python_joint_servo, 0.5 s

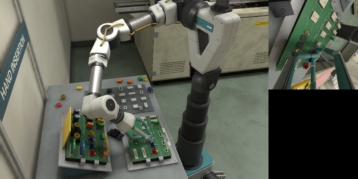R joints 80 8 -114 67 -52 78 63, 375 117 41, -60 16 -78, -75 21 62, 19, tips 0 16 188, 14 8 200, -13 8 201. Torso joints 440. Base. Camera 758 748 892, -35 -71 -61, -89 45 -1
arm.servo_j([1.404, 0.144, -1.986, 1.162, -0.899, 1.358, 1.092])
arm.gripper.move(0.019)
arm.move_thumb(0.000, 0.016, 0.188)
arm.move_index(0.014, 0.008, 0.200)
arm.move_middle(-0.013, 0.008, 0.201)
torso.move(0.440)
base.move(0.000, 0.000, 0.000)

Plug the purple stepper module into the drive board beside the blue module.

arm.servo_j([1.445, 0.204, -1.959, 1.245, -0.911, 1.384, 1.033])
arm.gripper.move(0.014)
arm.move_thumb(0.000, -0.007, 0.199)
arm.move_middle(-0.013, 0.007, 0.201)
